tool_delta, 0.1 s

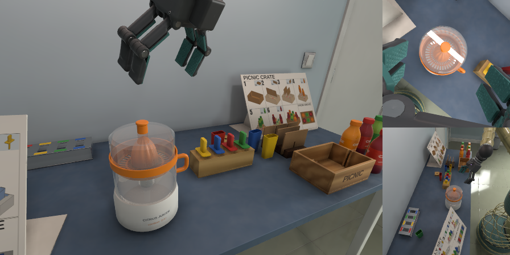R -49 39 344, -38 86 34, 66 -1 75, 106. Base. Camera 382, 1 38 92, 100 -3 0

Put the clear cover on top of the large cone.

R488500471500499500506 B500500500
